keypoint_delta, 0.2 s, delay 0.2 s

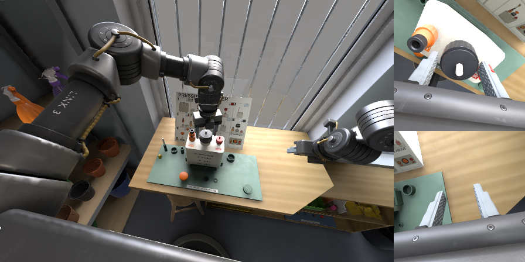R 397 454 312, 8 86 51, 99 0 -16, 48. L 41 465 414, 0 100 0, 98 0 21, 69. Base. Camera 687, 0 73 68, 100 0 0

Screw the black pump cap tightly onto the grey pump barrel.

R500500500 L500501500455499560545500441 B500500500
